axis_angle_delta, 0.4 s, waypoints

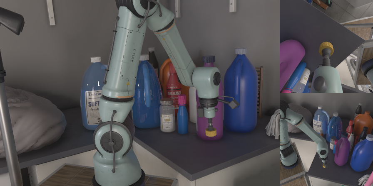R 527 -322 103, 5 -5 -100, -100 -3 -5, 0. Camera -470 -450 496, 90 36 -23, 36 -93 -7

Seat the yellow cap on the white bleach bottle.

position: 3.2 5.5 6.0; rotation: -0.48 -0.88 0.03 12.4
